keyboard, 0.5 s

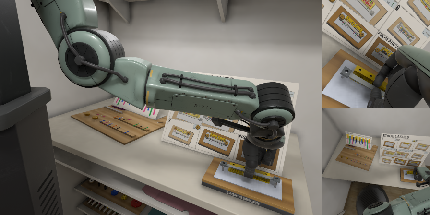R 256 340 472, 0 100 0, 55 0 84, 0, tips 22 42 129, 25 65 131, 8 53 78, -14 51 69. Base. Camera 384, 1 32 95, 100 -3 0

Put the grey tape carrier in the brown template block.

> f2
